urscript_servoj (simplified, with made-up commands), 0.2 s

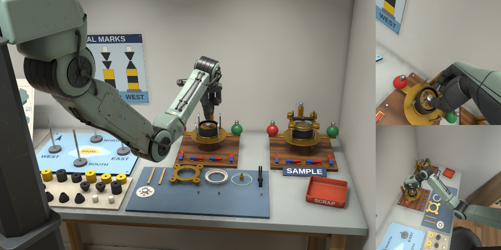R joints -6 34 83 16 -82 -23, 757 147 161, 2 2 -100, 85 52 3, 24, tips 20 35 149, 31 78 150, 8 78 150, -13 48 80. Torso joints 666. Base. Camera -397 -781 878, 66 59 -46, 64 -76 -6
servoj([-0.1069, 0.5952, 1.4509, 0.2743, -1.4277, -0.3936])
rq_move(201)
set_thumb([0.020, 0.035, 0.149])
set_index([0.031, 0.078, 0.150])
set_middle([0.008, 0.078, 0.150])
set_ring([-0.013, 0.048, 0.080])
set_torso([0.666])
set_base([0.000, 0.000, 0.0000])

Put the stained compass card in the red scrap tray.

servoj([-0.1069, 0.5727, 1.4223, 0.2777, -1.3708, -0.4078])
set_thumb([0.020, 0.034, 0.149])
set_base([0.000, 0.000, -0.0003])
